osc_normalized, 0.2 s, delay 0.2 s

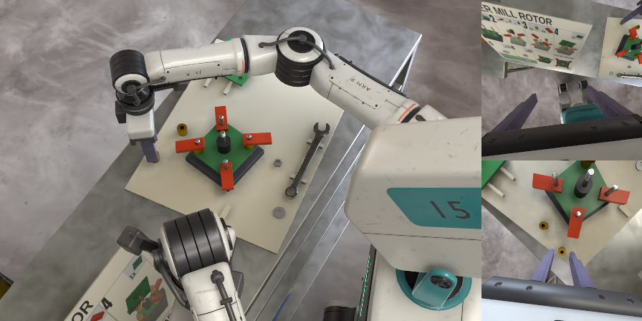R 604 -271 57, -1 0 -100, -34 94 0, 39. L 353 118 346, 0 0 -100, 0 -100 0, 128. Base. Camera 235 343 1221, 14 -47 -87, -97 -23 -3

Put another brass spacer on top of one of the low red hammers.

[0.000, 0.000, 0.000, 0.000, 0.000, 0.000, 0.40, 0.000, 0.000, 0.000, 0.000, 0.000, 0.000, -1.00, 0.000, 0.000, 0.000]
